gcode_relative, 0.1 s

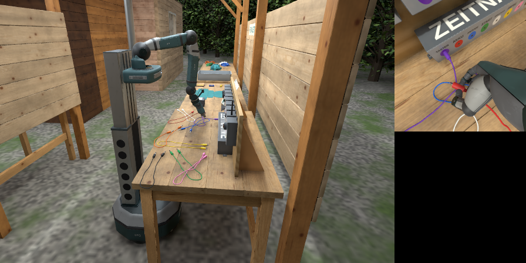R 443 232 914, 11 72 -69, 44 -65 -62, 1, tips 18 35 105, 19 58 108, 6 45 63. Base. Camera 552 -1512 1509, -8 92 -39, 100 9 1

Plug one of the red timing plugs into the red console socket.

G91 G1 X10.5 Y-20.8 Z-0.6 A0.7 B2.5 C-7.4 S0.0
